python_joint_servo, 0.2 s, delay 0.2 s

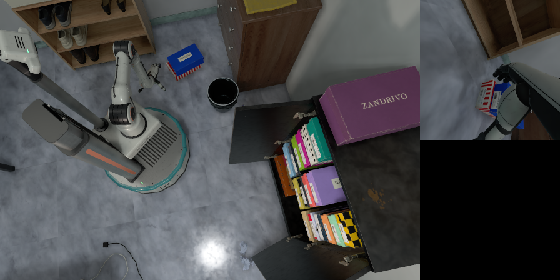R joints -38 73 107 22 -52 -26, 511 311 176, 38 -22 -90, 49 87 0, 136, tips 21 -34 164, 30 166 165, 5 167 166, -18 168 161, -40 165 133. Torso joints 176. Base. Camera -12 -738 1987, 19 21 -96, 63 -78 -5
arm.servo_j([-0.670, 1.276, 1.867, 0.376, -0.900, -0.452])
arm.gripper.move(0.136)
arm.move_thumb(0.021, -0.034, 0.164)
arm.move_index(0.030, 0.166, 0.165)
arm.move_middle(0.005, 0.167, 0.166)
arm.move_ring(-0.018, 0.168, 0.161)
arm.move_little(-0.040, 0.165, 0.133)
torso.move(0.176)
base.move(0.000, 0.000, 0.000)

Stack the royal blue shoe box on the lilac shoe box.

arm.servo_j([-0.785, 1.446, 1.652, 0.681, -1.075, -0.742])
arm.move_middle(0.005, 0.167, 0.165)
